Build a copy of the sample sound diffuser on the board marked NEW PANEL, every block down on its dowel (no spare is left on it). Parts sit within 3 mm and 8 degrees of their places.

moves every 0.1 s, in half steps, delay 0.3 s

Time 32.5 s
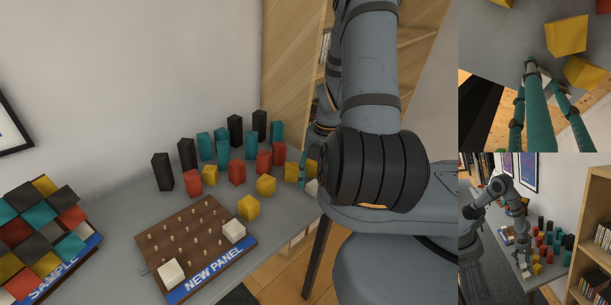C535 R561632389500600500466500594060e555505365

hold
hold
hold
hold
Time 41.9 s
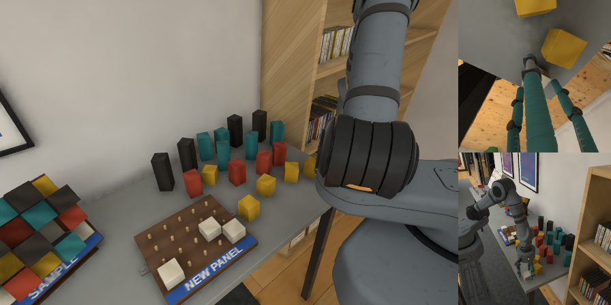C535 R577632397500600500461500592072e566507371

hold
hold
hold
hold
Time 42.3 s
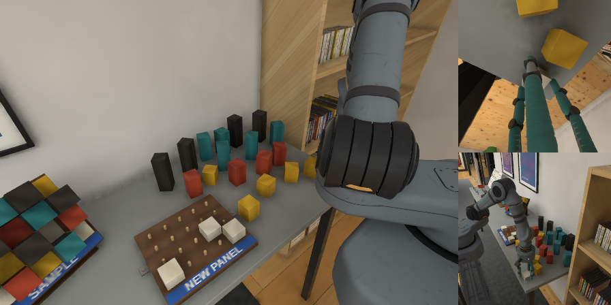C535 R577632397500600500460500592057e566507371

hold
hold
hold
hold
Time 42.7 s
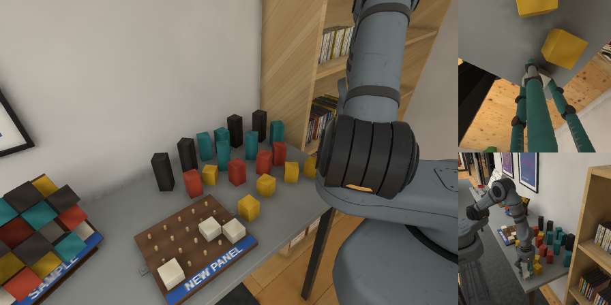C535 R577632397500600500460500592051e566507371

hold
R500490500
R496478500
R490464497
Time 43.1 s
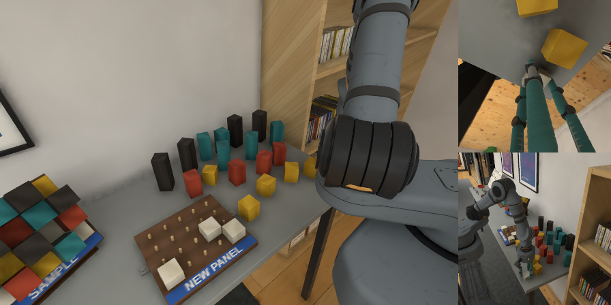C535 R577632397500600500460500592051e566507371

R479452491
R461448487
R443452482
R426460475
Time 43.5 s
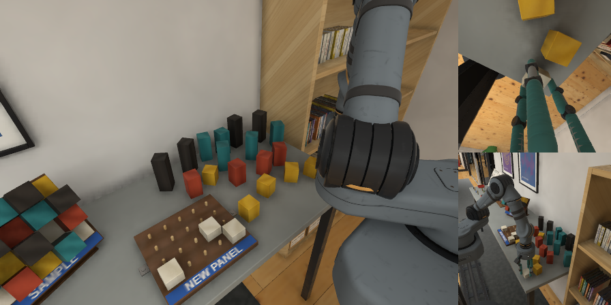C535 R575625396500600501460500592051e563501366

R412468470
R404478468
R401488467
R401494467500502500500
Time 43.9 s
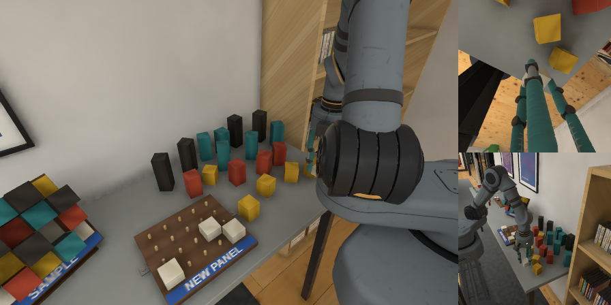C535 R560615391501600501460500592051e552494357

R400496467
R400496467e448504465
R400498467e450506465
R401498467e452506467
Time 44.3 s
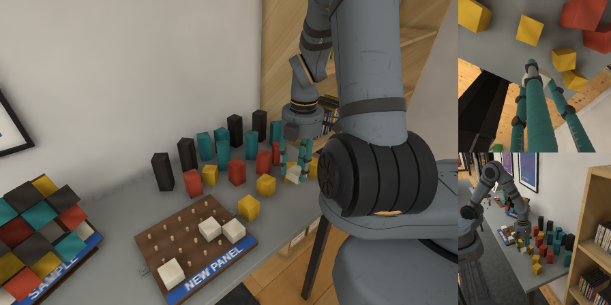C535 R538614384502600501461500592051e539493349

R400498467
R400498467498500502500
R400498467
R402498469
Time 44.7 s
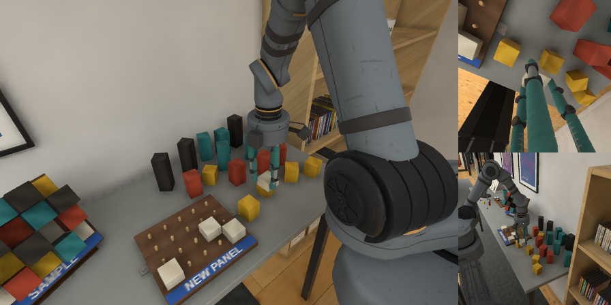C535 R516613377502600500461500592051e528494342

R401498467
R400498467500502504500
R400498467
R400498469
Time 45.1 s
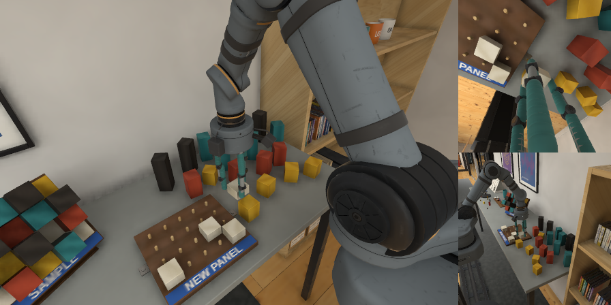C535 R494612370502600500462501592051e516497337

R402498469500500502500
R402502469
R404506468e449538483
R412516472e453542485
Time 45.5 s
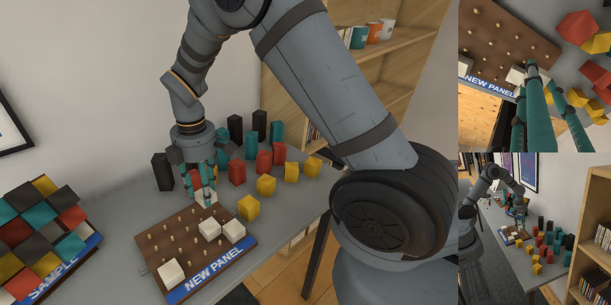C535 R472612363501600500463501593051e505501333

R426524477
R447534486
R465540492
R484534497
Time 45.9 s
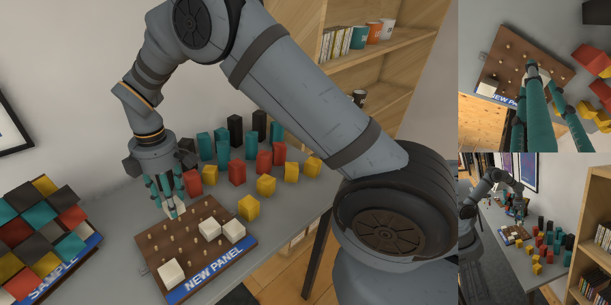C535 R453615357501600500462501593051e494510330

R494522500
R500512500
hold
hold
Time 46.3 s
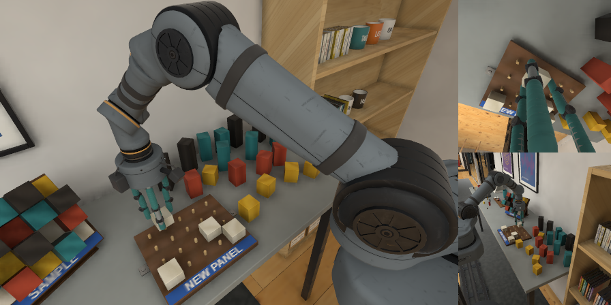C535 R448622356500600500462501593051e489516331

hold
R500506500500504500500
R500512500500508500500
R500518500
R500518500500502500500
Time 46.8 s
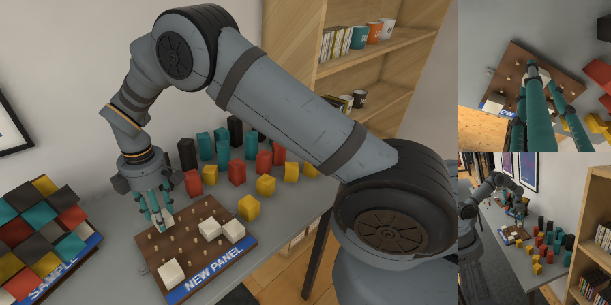C535 R448623356500600500463500593051e489516331

R500520500
R500518500
R500510500
hold
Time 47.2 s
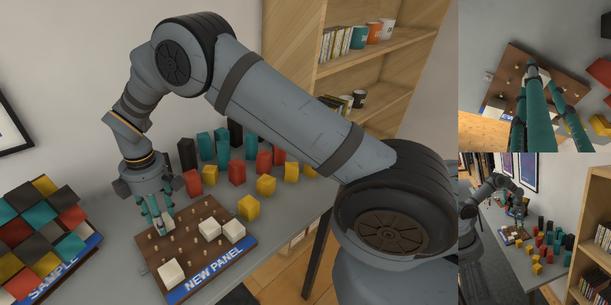C535 R448627356500600500466501594051e488519331

hold
R500504500500500500521
hold
hold
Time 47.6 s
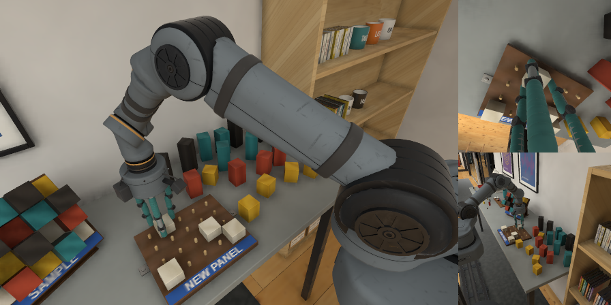C535 R448628356500600500466500594051e488519332

R500500500
hold
hold
hold
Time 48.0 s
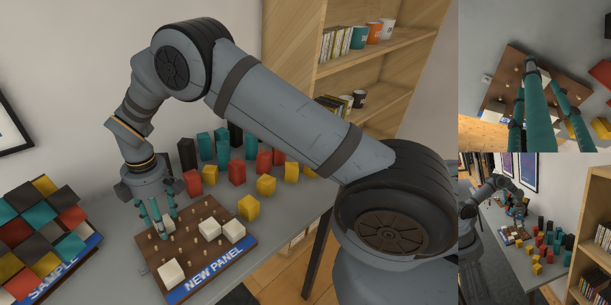C535 R448629356500600500466500594072e488519332

hold
R500490500
R502478500
R504466500
R508458501500502500500
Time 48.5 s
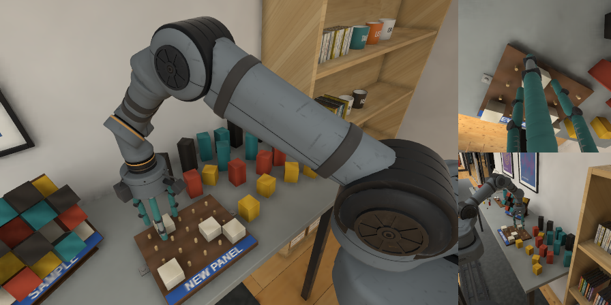C535 R448628356500600500466500594072e488519331

R526458506500506500500
R551464511500512498500
R575470515500516498500
R593476518500520500500
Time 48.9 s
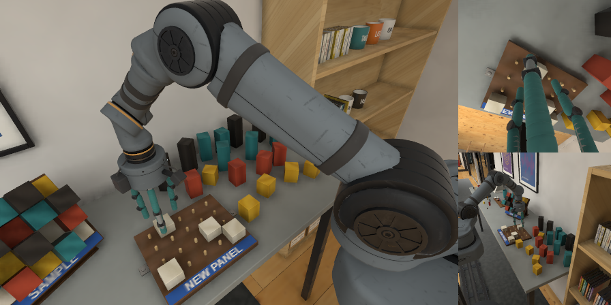C535 R451620356500600500468500595072e492512330

R606484523500524500500e564462500
R610490523500524498500
R610494521500524498500
R608496523500522498500
